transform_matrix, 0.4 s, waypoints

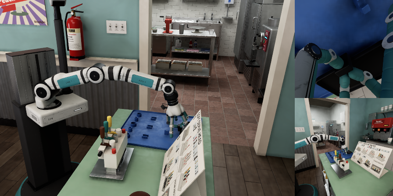R 742 444 35, 26 15 -96, 82 49 29, 14, tips 0 -15 132, 102 -33 139, 9 13 130, -7 13 132, -100 -33 139. Camera 1489 -605 756, -64 66 -39, 72 70 1
matrix: -0.511 0.821 0.255 0.742 0.860 0.489 0.148 0.444 -0.003 0.295 -0.956 0.035; gripper: 0.014; thumb: 0.000 -0.015 0.132; index: 0.102 -0.033 0.139; middle: 0.009 0.013 0.130; ring: -0.007 0.013 0.132; little: -0.100 -0.033 0.139

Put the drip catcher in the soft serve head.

matrix: -0.512 0.822 0.249 0.714 0.859 0.488 0.154 0.396 0.005 0.292 -0.956 0.080; gripper: 0.000; thumb: 0.000 -0.006 0.126; index: 0.096 -0.031 0.142; middle: 0.007 0.009 0.127; ring: -0.005 0.005 0.127; little: -0.093 -0.030 0.144
